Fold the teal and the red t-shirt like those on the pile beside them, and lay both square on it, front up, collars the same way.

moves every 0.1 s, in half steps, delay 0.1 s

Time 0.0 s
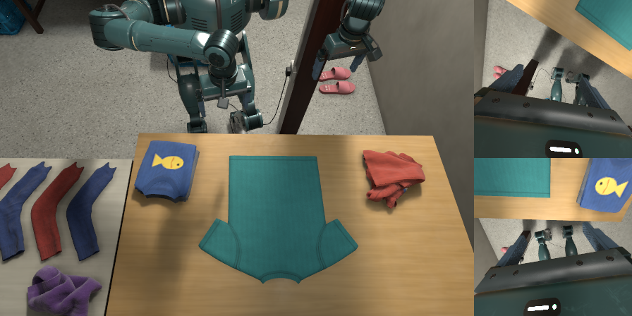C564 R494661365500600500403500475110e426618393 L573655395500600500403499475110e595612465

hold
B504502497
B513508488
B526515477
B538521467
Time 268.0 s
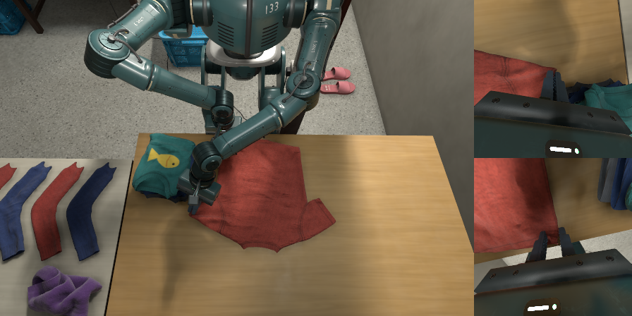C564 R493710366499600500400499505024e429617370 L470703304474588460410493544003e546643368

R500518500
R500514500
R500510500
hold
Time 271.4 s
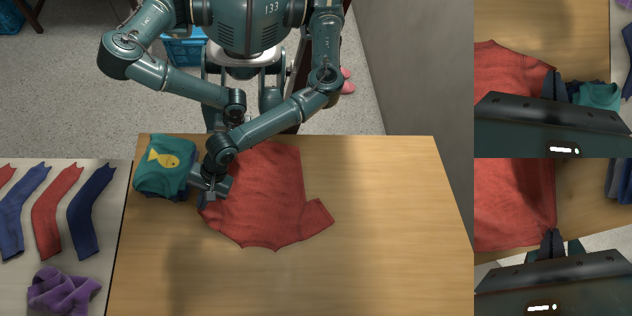C564 R498707366491600500401491505003e439615368 L480689304470588463407482532003e560635365

R518488498500500510500 L556478499508488510500
R520488499500500510500 L560482500509486511500
R522490500499500512500 L565488500509486511500
R522490500499500512500 L569492501509486511500
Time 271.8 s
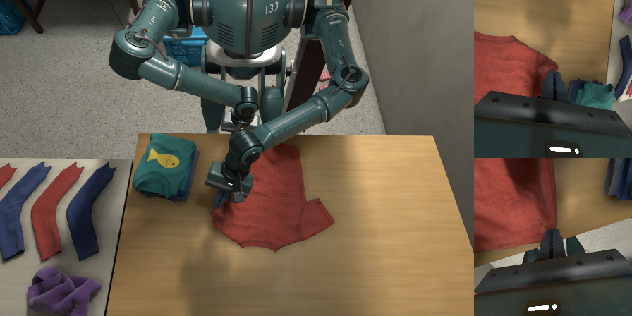C564 R502704365484599500401484505003e444614368 L491685304467588465406474523003e570633364

R523494498499500512500 L573500499508486513500
R523496498499500512500 L573506499508486513500
R524498500499500512500 L572512500509486511500
R524500500500500510500 L569514501509486511500
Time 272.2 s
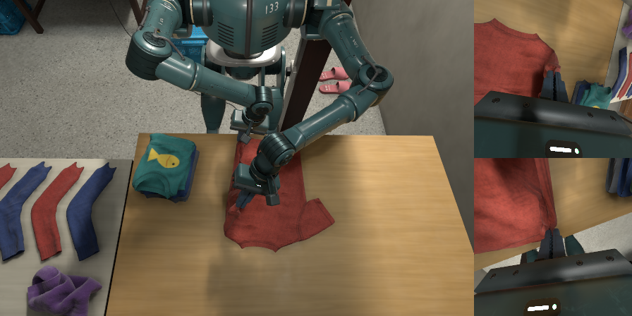C564 R507703365476597500403476505003e454614367 L507685304463587467407464512003e586635366

R522502500500500510500 L566520499509486511500
R520504499500500510500 L564526498509486511500
R517506500499498509500 L558530500508488510500
R517508500499498509500 L552532501508488510500
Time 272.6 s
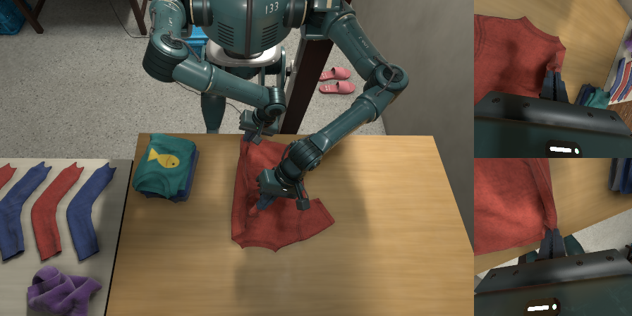C564 R512704365468595500405468505003e462615367 L521689304459586469410456499003e598639370

R514508500499500509500 L546532500506490509500
R512510501499500509500 L539536500506490509500
R510512500500500507500 L532536500506492506500
R508512498501500506500 L526536501506492506500
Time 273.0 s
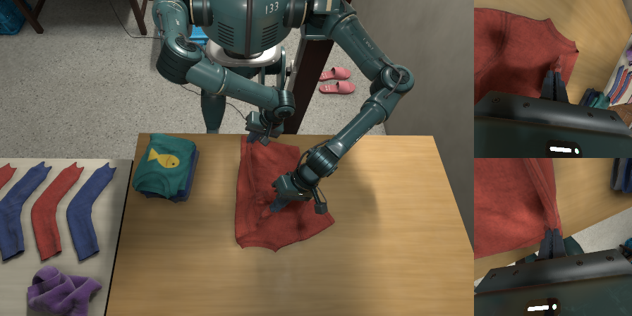C564 R515706365462592499408462505003e471618368 L531698304455584470414450490003e607645375

R506512499499500504500 L522536500504492505500
R504512501499500504500 L514536500504494505500
R504512501499500504500 L509534501502496504500
R502510501 L504530501502496504500
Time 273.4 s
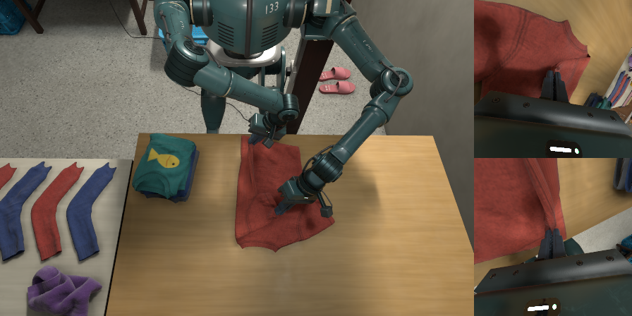C564 R516708365459591500409459505003e473620368 L534704304453583470416448485003e608648377

R500506500501500503500 L503518499
hold
L500500500
hold
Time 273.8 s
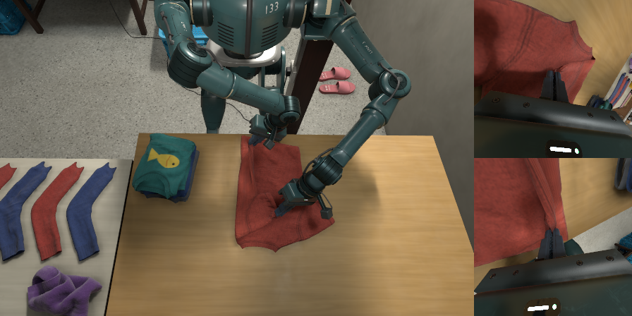C564 R516709365457591500410458505003e475622368 L535707304453583470417447483003e608650377

hold
R493500500 L500502500
R488500499
R488500499 L500504500
R493500500500500500510 L500502500500500500510
R496500499500500500504 L500500500500500500505
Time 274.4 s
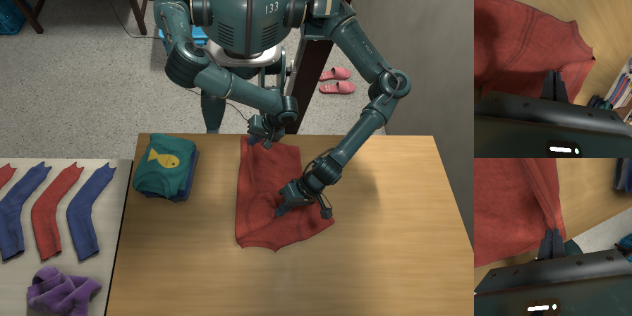C564 R514709365458591500410458505003e473621368 L535708304453583470417447483003e608650377

R498498499500500500508
R500498500 L499498502
R503498499500500500513 L499496502500500500509
R504496501 L500496500
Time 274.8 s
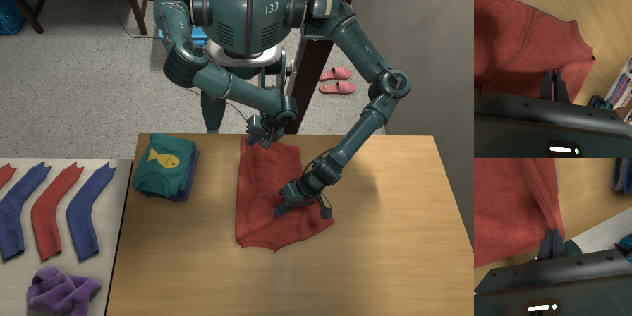C564 R514709365458591500409458505004e473621368 L535708304453583470417447483006e609650377

R504496501500500500514 L501494498500500500508
R503492499 L501492498
R503488499500500500505 L501488498500500500504
R502482501 L502480501
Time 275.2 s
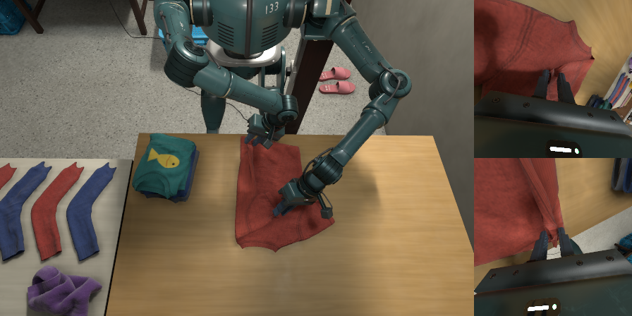C564 R515707365458591500409458505026e473620368 L535706304453583470417447483022e609650377

R502476501500500500506 L504472501500500500504
R503472499 L506470499
R506472499 L506474499
R510476500501500496500 L510478500502496494500
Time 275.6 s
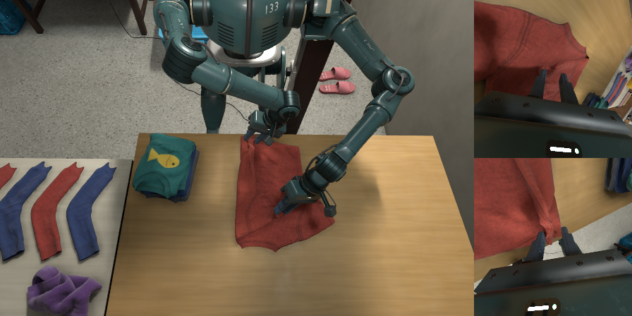C564 R515702365458591500409458505033e472617369 L536701304453583470417447483026e610647377

R518482498501498491500 L518482498502492487500
R531484494500498486500 L530486499503490481500
R543486490501498484497 L543490498503488478500
R553488490501498484500 L551490496504486476500
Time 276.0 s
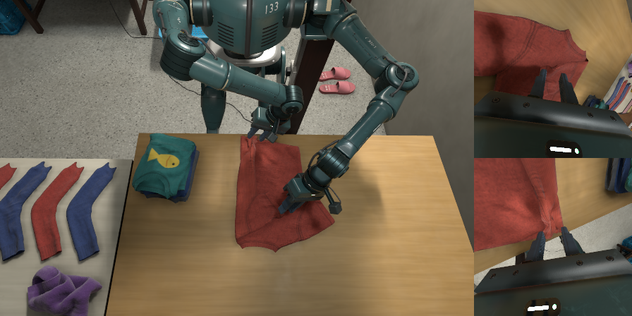C564 R519699364464593499407464504033e472616369 L540697303462587469414454478026e610643377

R560490490501498484500 L557492495506486477500
R561492488501498481500 L558492493506488477500e499472497
R559494487501498481500 L559496494503488478500
R554496488501498484500 L551498496505488479500
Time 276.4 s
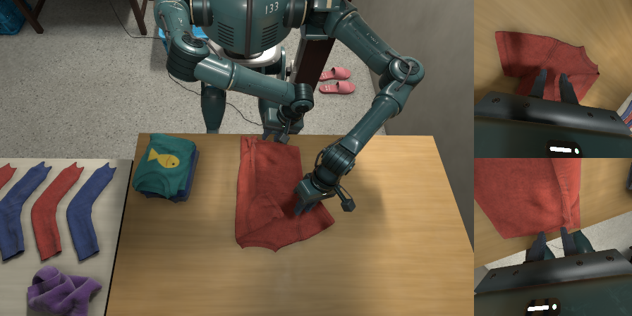C564 R531696362476597500403476502030e475618369 L551696302480593469410470468026e610638377

R550500490500498486497 L547500498508488481500
R546506493500500486500 L543504498508490484500
R543508493500500486497 L540510498509492487497
R540512491500498486500 L538516497509492487497
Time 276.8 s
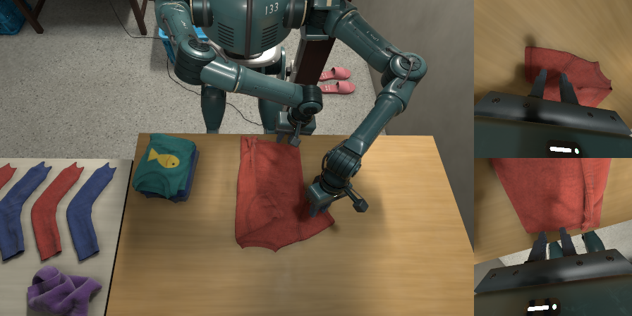C564 R543696360488599501401488501025e479622370 L563696301497596473410486459026e609635376

R537516491499498487500 L538520497509492487500
R539520492499498487500 L537522499509492487500
R536520493499500487500 L533522498508492488500
R522514496500500490500 L520514499506494492500
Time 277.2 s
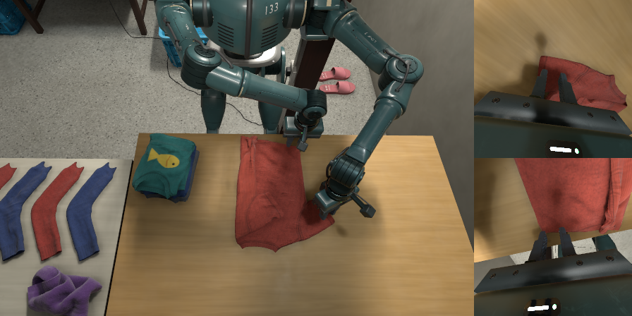C564 R551699358496600500400496500025e482625370 L570699301506598479411496454023e607636375

L507506500
hold
hold
R500506500 L498508499
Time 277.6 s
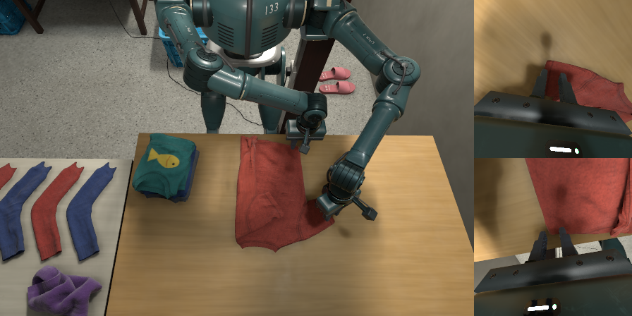C564 R554701357501600500400501500025e482627370 L573701301510598482413500451023e606636374

R500516500 L498516499
R500522500 L500524500
R501522498 L500526500
R501520498499500502500 L500526500
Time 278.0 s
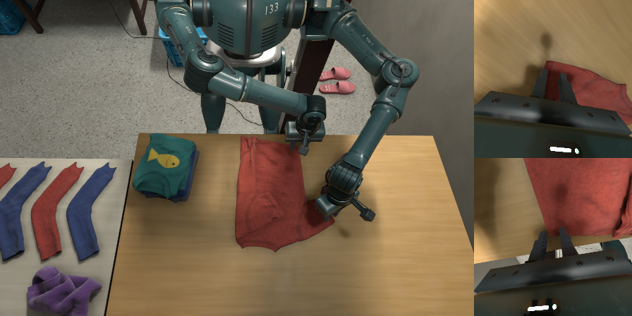C564 R554704357501600500400501500025e482629370 L573704301510598482413500451023e605638374

R500518500 L500520500
R500510500 L502512501
L500504500
R500500500
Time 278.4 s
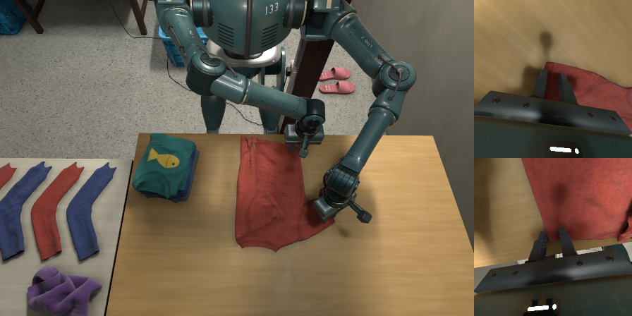C564 R554708357500600500400500500025e483631370 L573709301510598482413500451023e605640374

hold
R500502500 L500502500
R500512500 L500508500
R500524500 L500518500
R500528500 L501522498
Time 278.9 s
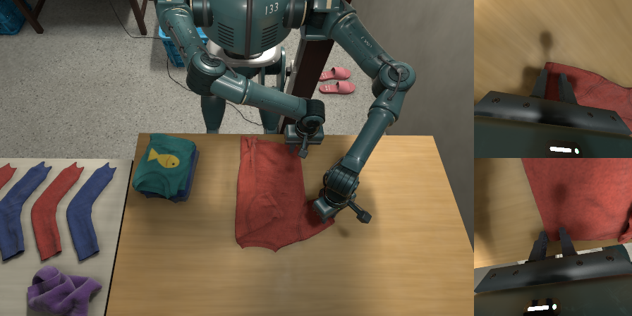C564 R554709357500600499400500500025e484631370 L573709301510598482413500451023e605640374

R500526500 L501522498
R500520500 L501514498
R500514500 L502514501
R500510500 L502514501502500501500
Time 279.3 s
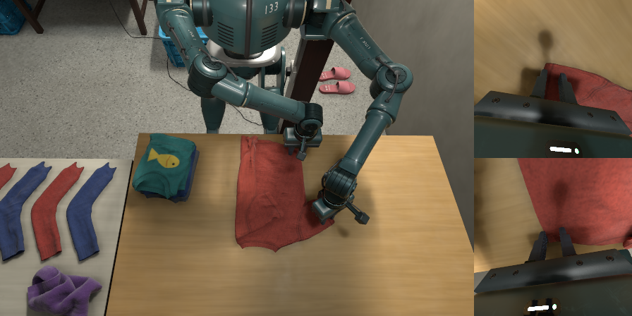C564 R554712357500600499400500500025e484634370 L573712300510598481413500451023e604642373

R500508500503500499495 L502512501502500501495
L500510500
R497506501500500500494 L498510499500500500494
L498510499500500500497
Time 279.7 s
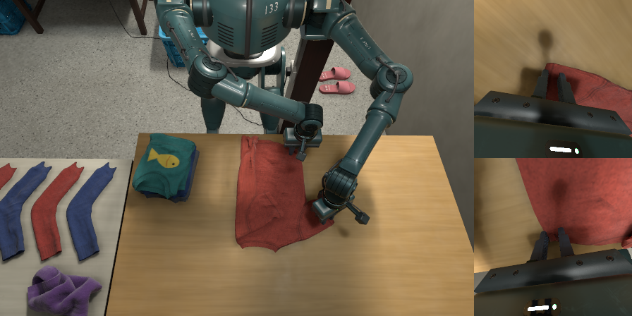C564 R554712357499600500400499500021e484634370 L573712300510598481413500451019e604642373

R498506499501500498497 L498510499502500501494
R497506501501500498500 L498508499
R497506501500500500495 L497508501500500500497
R496506499 L496508499
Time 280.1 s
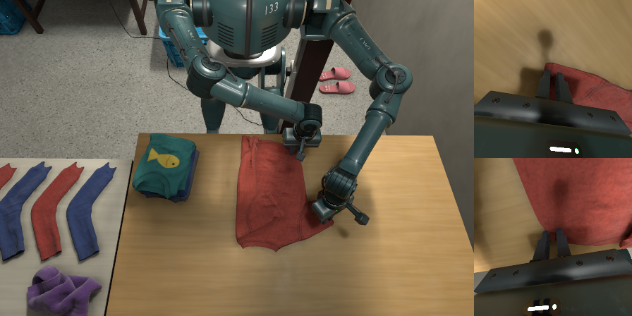C564 R553712357500600500400500500014e483634370 L572712300510598482413499451012e604642373

R496506499500500500497 L497510498500500500497
R496506499 L497510498
R496506499500500500497 L496508499
R494506498
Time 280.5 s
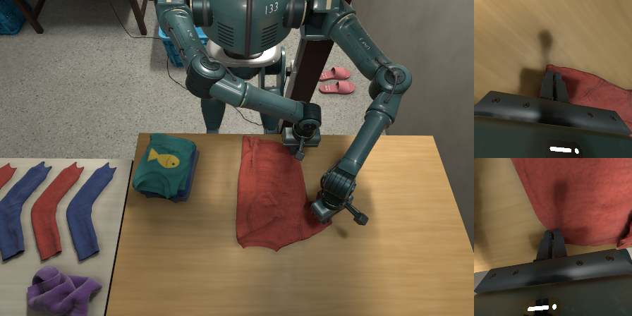C564 R553712357500600500400500500006e483633370 L572712300510598481413499451004e603642373

R494508498 L496508499502500501497
R493506500 L496510499
L497508498
L497508498
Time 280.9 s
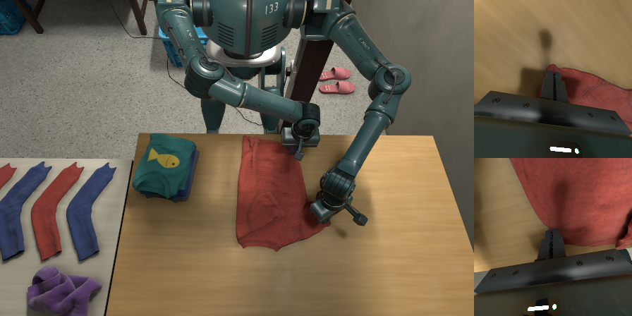C564 R552712357500600499400500501003e482633369 L571712299510598481413499451002e603642373

hold
L499510502500500500504
hold
hold
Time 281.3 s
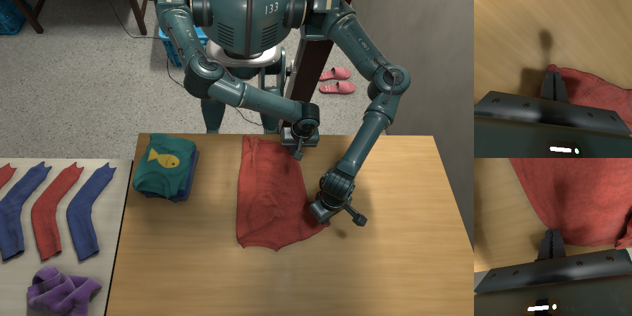C564 R552712357500600499400500501003e482633369 L571712299510598481413499451002e602642372

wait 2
R497502498 L497496501503504499500
R496498499501500498500 L496482499502506497500
R496494499501500496500 L493470500501506496500
R496490499502500494500 L490464500501508496500
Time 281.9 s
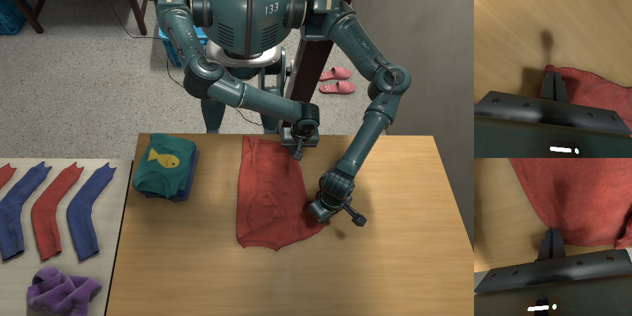C564 R551712357500600500400500501003e481633369 L570711299510598482412501453002e602641372

R496488499502500494500 L483462500502510497500
R494486501500500493500 L478464500503512495500
R492486502500500493500 L471462500502512494500
R492486502500500493500 L466462501502514494500
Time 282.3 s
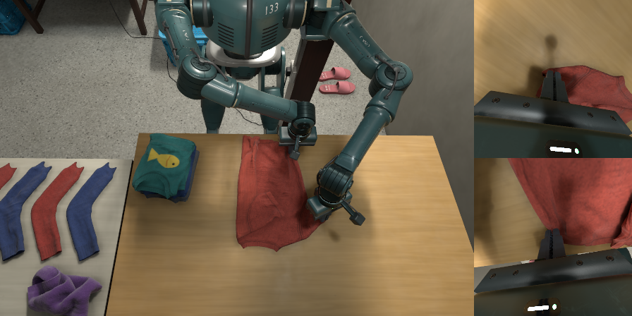C564 R550710357505600500400505501003e477631368 L567703299512598482408504460002e601637371

R490488500501500491500 L460464502503516492500
R488488499500500490500 L454466503503516492500
R484488499501502488500 L448468501501518491500
R483488500501502488500 L444472501502520489500
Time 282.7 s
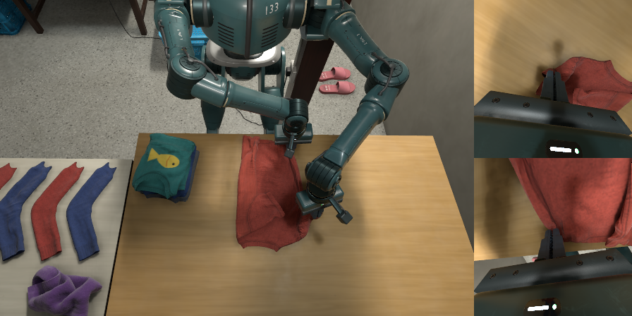C564 R548707357512599500401512501003e471629366 L559695300516597482405510470002e595633369

R484490502501500488500 L438478502502520489500
R484492502501500488500 L436482502504522491500
R483494500502500487500 L436486502502522489500
R481496499502500487500 L433492503502522489500
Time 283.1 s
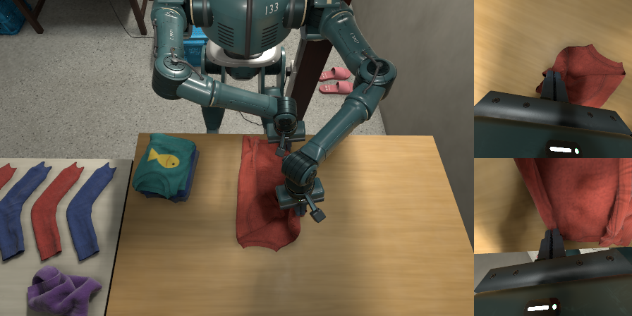C564 R545704358520598500402520501003e462628365 L546690300520596481403517486002e585630366

R480498501502502487500 L433498503502522489500
R482500502501502488500 L436504502502522489500
R484502502501500488500 L440510503502520489500
R484504502501500488500 L443514502504520491500
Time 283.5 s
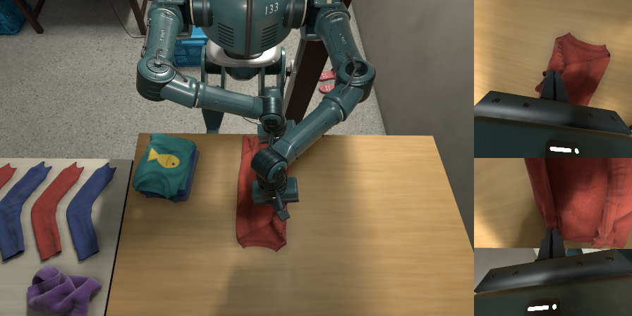C564 R540704358530595501405530502003e453629364 L532689301525595479403526502002e572630365

R486506500501502488500 L447520503503520492500
R486506500500502490500 L452524504501518491500
R489508502500500490500e477502502 L458526501501516491500
R490508500500500490500e477506502 L463528501502514494500
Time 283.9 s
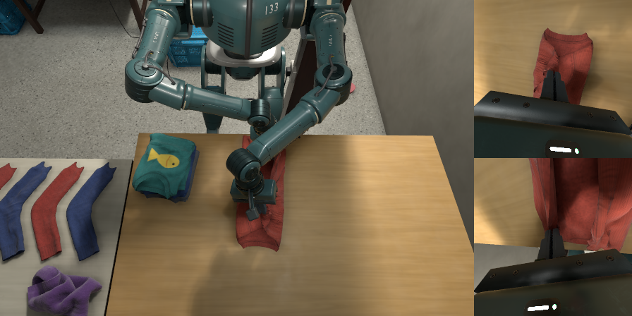C564 R537705358538592500408538503003e445631364 L519694302529593477407533518002e557634365

R493510500500500493500e477510502 L470530501502514494500
R494510501502500494500e484514502 L477534502502512494500
R494510501502500494500e489508502 L481534499501510496500
R496510499501500496500e492508502 L486532500501508496500
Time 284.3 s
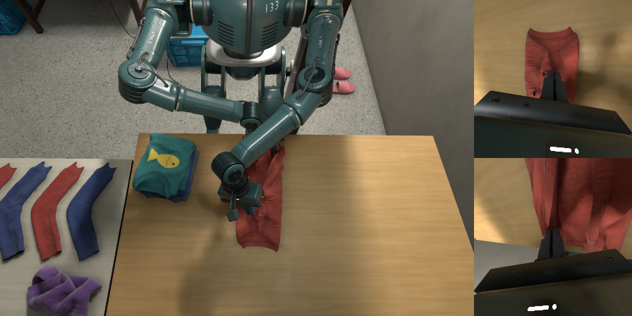C564 R536707358543590501410543503003e442633365 L513699302530592475411536526002e551637366

R498510499499500494500 L492530502502508497500
R500508500 L494526501501506498500
L500518500
R500502500 L500506500500502500500
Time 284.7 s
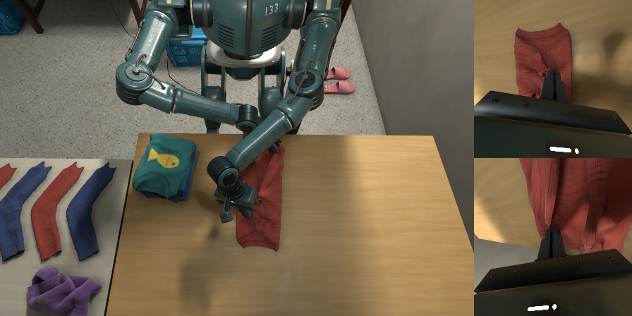C564 R535709358546589501411546503003e440634365 L511706302531592475413538531002e547641367

hold
hold
L503498499500498500500
L512488501498492503500
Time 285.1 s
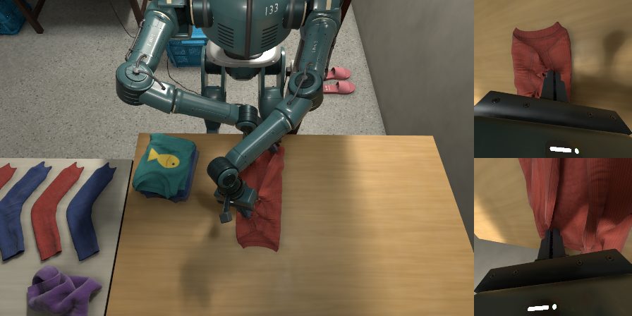C564 R535709358546589501411546503003e440634365 L511707302531592474413538532002e548642367

R497498501 L522476503497484508500
R497496501 L530466506499480512500
R497496501 L532464507499476512500
R497498501 L530464509498472513500
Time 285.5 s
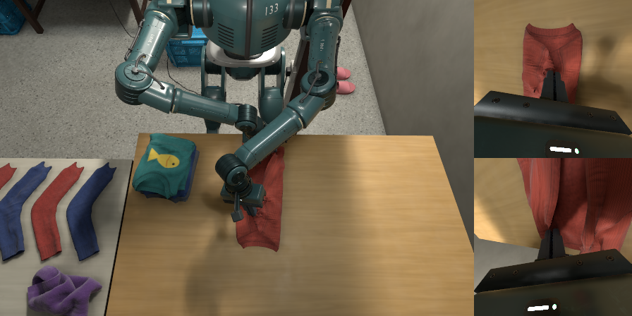C564 R534709358546589501411546503003e439634365 L517700303528593477407532518002e557637365

R497498501 L528464509498472513500
R497498501 L525468510499470516500
R494498501 L519472511499468516500
R494498501 L514478512497468515500
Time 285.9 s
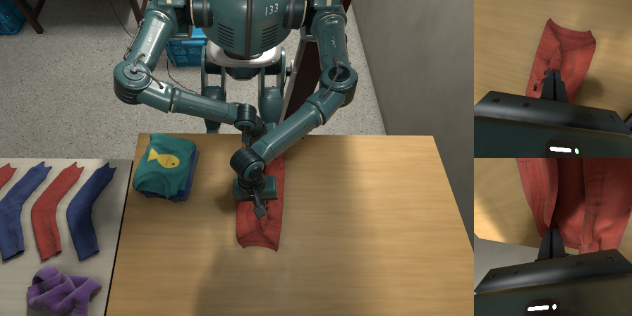C564 R534708358546589501411546503003e438634365 L522693305522596482402521496002e567633364

R494498501 L507486512497468512500
R494500501 L505492511494468501500
R493502500 L504494512495468489500
R493502500 L500496514494470484500
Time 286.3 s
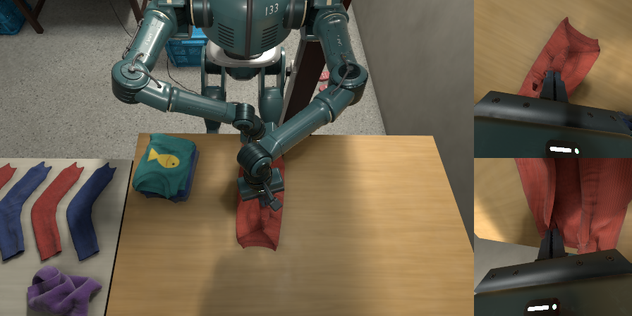C564 R533708358546589501411546503003e437634365 L524691307522596483405518475002e570632364

R494502501 L498496513494472484500
R496502502 L495498514495474487500
R494504501 L491498513495474487500
R494504501 L489498512495478489500
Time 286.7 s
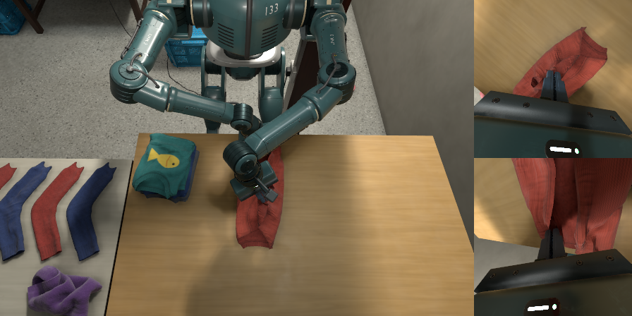C564 R531708359546589501411546503003e436634366 L523690310536592485415526455002e563631365

R494504501 L489500509497482491500
L494500506
L498500503498496499500
R500500500
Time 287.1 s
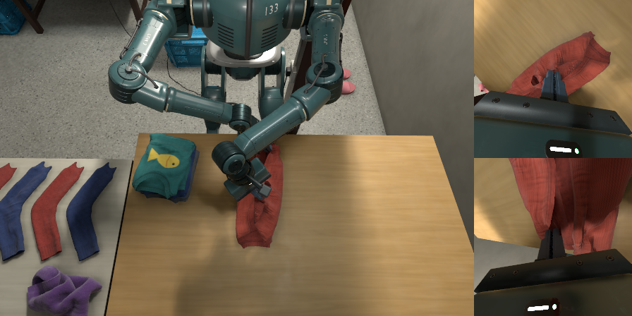C564 R531709359546589501411546503003e436634366 L521690312543590488422530446002e556632365

L500500500500500500500
hold
hold
hold
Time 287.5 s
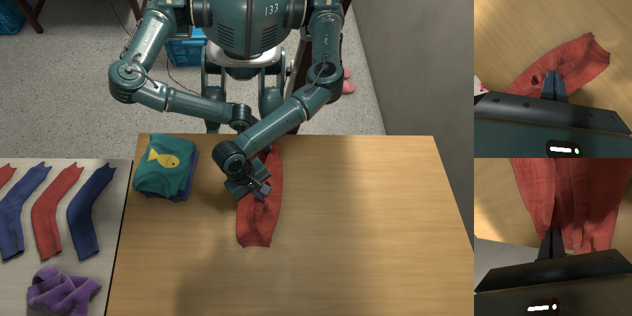C564 R531709359546589501411546503003e436634366 L521690312543590487422529445002e556631365

L500500500498492503500
R503500499 L500500500493484507500
L501502498490480508500
R504500501 L501500498489478509500
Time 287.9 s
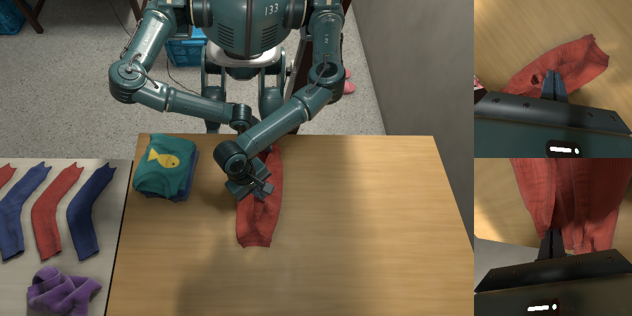C564 R531709359546589501411546503003e436634366 L521690312541591488425525439002e557631365

L498500499489476509500
R504500501 L498500499488474511500
R504500501 L500502500487472513500
R504500501 L501502498487470513500
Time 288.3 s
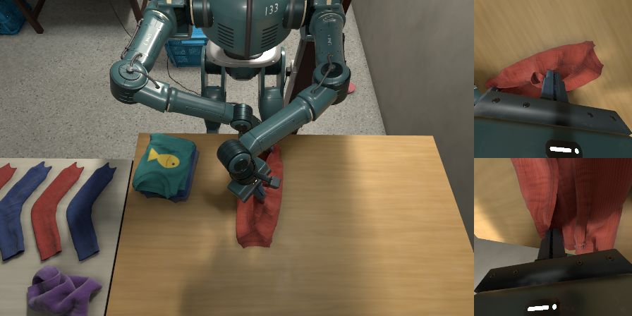C564 R532709359546589501411546503003e436634366 L521690312536592487437514424002e560631365

R506500499 L500502500487470513500
R506500499 L498500499487470513500
L499500497484470513500
R504500501 L499500497484468513500
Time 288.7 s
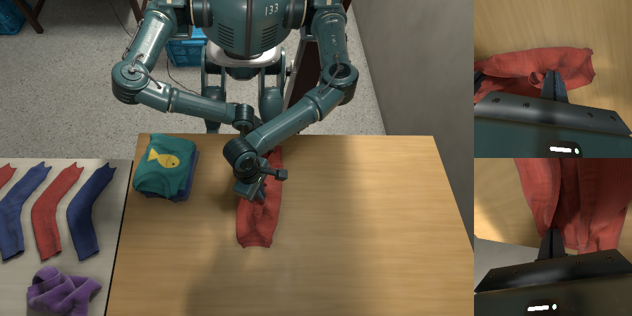C564 R533709359546589501411546503003e437634365 L521690312529594484457498410002e565631364

L501500498487468513500
R506500499 L501500498487470513500
L501500498487472513500
R504500501 L498500499488474511500
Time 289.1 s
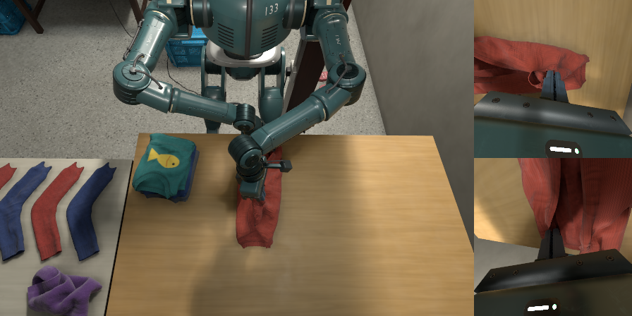C564 R534709359546589501411546503003e438634365 L521690311525595481477487404002e568631364

R504500501 L499500497489474509500
L501502498489476509500
R503502499 L501500498489480509500
R503502499 L500500500490484508500
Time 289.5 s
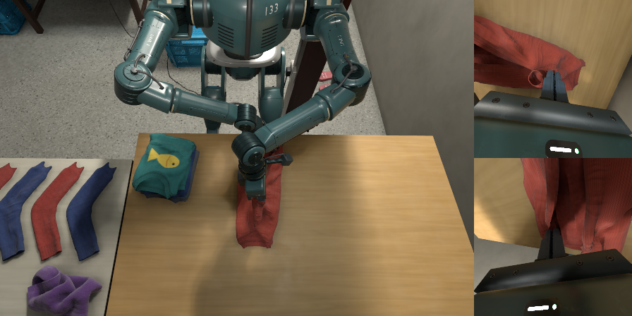C564 R534709359546589501411546503003e439634365 L521691311522595477496477403002e572632364

R503500499 L500500500495490504500
L500500500
hold
hold
hold
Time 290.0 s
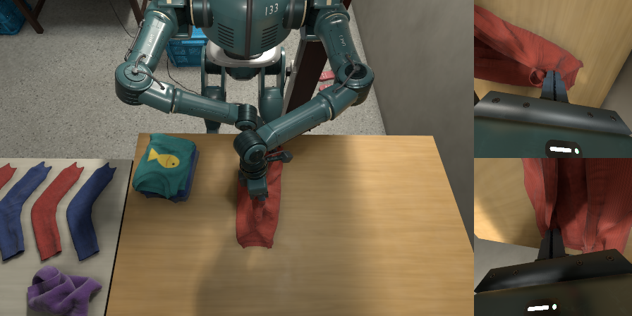C564 R535709358546589501411546503003e439635365 L521691311521595475503474403002e573632365

L500500500499492502500
L500500500501484503500
L500500500502480504500
L500502500501480506500
